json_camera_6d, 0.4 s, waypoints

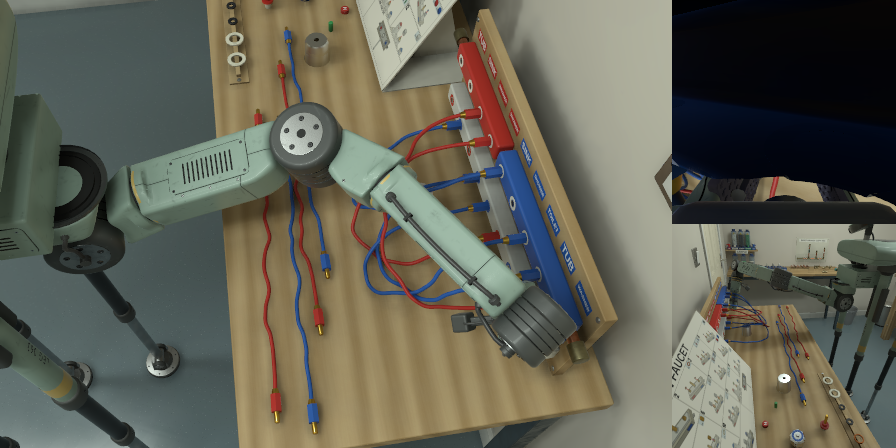R 255 126 943, 14 4 99, 14 99 -6, 14. Base. Camera 935, 0 -52 -86
{"arm": {"position": [0.255, 0.126, 0.943], "rotation": [0.981, -0.146, -0.128, 0.139, 0.988, -0.062], "gripper": 0.014}, "base": [0.000, 0.000, 0.000]}

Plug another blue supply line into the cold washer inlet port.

{"arm": {"position": [0.254, 0.125, 0.941], "rotation": [0.981, -0.150, -0.125, 0.143, 0.988, -0.062], "gripper": 0.027}, "base": [0.000, 0.000, 0.000]}
